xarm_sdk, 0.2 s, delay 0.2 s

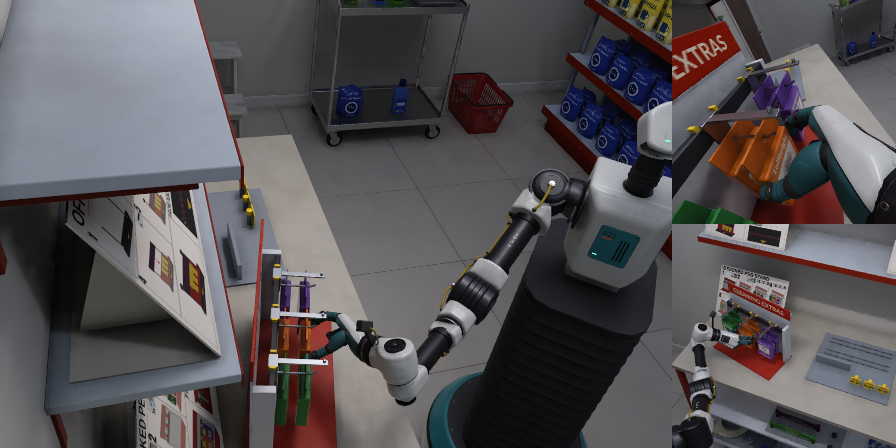R 577 -543 156, 34 -78 -53, -91 -41 1, 81, tips 16 -3 125, 24 94 126, 6 94 126, -10 42 57, -22 42 52. Base. Camera 1379 -210 1226, -71 -27 -65, -43 90 10
arm.set_servo_cartesian([576.7, -543.0, 155.9, 178.5, -58.0, -64.4])
arm.set_gripper_position(721)
arm.move_thumb(15.8, -2.6, 124.6)
arm.move_index(24.4, 93.6, 125.5)
arm.move_middle(6.0, 94.0, 125.5)
arm.move_ring(-10.2, 42.2, 57.2)
arm.move_little(-21.7, 41.6, 51.9)
base.move(0.0, 0.0, 0.0)

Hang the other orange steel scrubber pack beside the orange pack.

arm.set_servo_cartesian([576.6, -542.6, 154.7, 178.4, -58.1, -64.3])
arm.set_gripper_position(765)
arm.move_thumb(16.2, -6.0, 124.4)
arm.move_index(24.4, 96.9, 125.4)
arm.move_middle(6.0, 97.2, 125.5)
arm.move_ring(-10.3, 42.8, 56.6)
arm.move_little(-21.2, 40.8, 51.5)
base.move(0.0, 0.1, 0.0)
